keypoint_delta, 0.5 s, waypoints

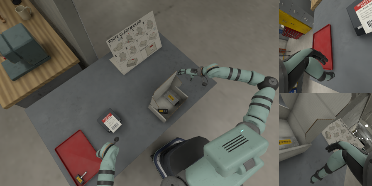R 321 958 492, -15 99 7, -89 -16 42, 81, tips 13 -11 103, 18 89 104, 4 90 105. L -190 968 -19, 23 95 -23, 96 -25 -7, 36, tips 13 -15 104, 17 -64 105, 4 -63 105. Base. Camera 1887, 0 93 36, 100 0 0

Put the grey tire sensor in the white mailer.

R500500500496499502504501498t500500500i500500500m500500499 L415516409473520578472503518t499500500i500500500m500500500
